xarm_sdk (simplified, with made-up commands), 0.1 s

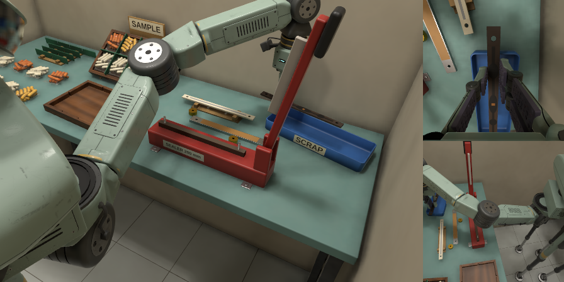R 844 32 95, 0 0 -100, 99 13 0, 17. Base. Camera 157 -396 577, 54 55 -64, 73 -68 3
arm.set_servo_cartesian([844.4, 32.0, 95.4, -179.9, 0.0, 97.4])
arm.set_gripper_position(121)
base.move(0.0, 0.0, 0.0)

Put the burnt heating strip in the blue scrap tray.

arm.set_servo_cartesian([844.7, 27.9, 94.4, -179.9, 0.1, 97.4])
arm.set_gripper_position(69)
